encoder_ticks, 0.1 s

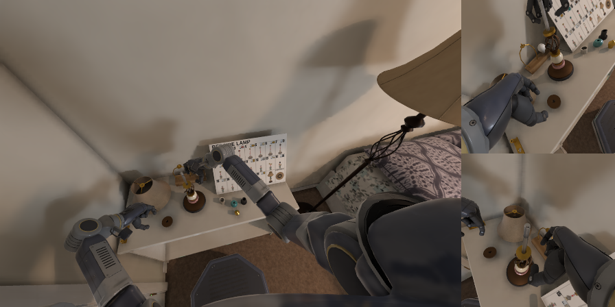R joints -2 28 -27 75 38 -65 -2, 500 72 213, -23 33 -92, 82 57 0, 31, tips 16 16 107, 16 79 107, 7 45 69, -10 41 61, -22 40 55. L joints -3 -1 39 96 38 -85 -57, 383 272 142, -8 -19 -98, -91 42 0, 26, tips 15 -18 124, 15 -76 126, 6 -44 74, -10 -40 66, -21 -39 60. Torso joints 715. Base. Camera 108 -17 832, 62 -15 -77, -23 -97 0
2026,2370,1743,2904,2478,1303,2027,31,16,16,107,16,79,107,7,45,69,-10,41,61,-22,40,55,2012,2040,2489,3135,2481,1081,1404,26,15,-18,124,15,-76,126,6,-44,74,-10,-40,66,-21,-39,60,715,0,0,2048

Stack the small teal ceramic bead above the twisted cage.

2050,2396,1756,2904,2499,1265,2005,31,15,16,107,16,79,107,7,44,73,-10,41,63,-21,40,57,2012,2040,2489,3135,2481,1081,1404,26,15,-18,124,15,-76,126,6,-44,73,-10,-40,65,-21,-39,60,715,0,0,2048
